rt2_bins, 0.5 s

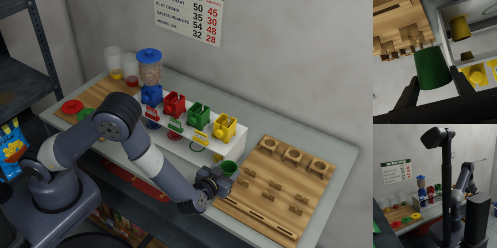R 430 -433 134, 96 0 -29, -1 100 -1, 57. Base. Camera -262 -751 1053, 59 42 -69, 58 -81 1

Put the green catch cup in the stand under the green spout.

0 103 215 103 129 126 127 138 128 128 128
